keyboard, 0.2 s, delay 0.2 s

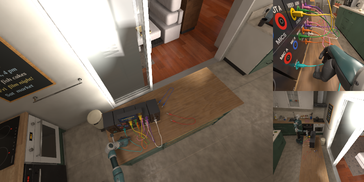R -291 1274 264, -2 83 56, 100 2 0, 14, tips 17 26 106, 17 67 108, 7 43 74, -10 41 66, -21 39 59. Base. Camera 2213, -12 84 53, 99 14 0

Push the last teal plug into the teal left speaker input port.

> a3 r15 s7 q3 x1
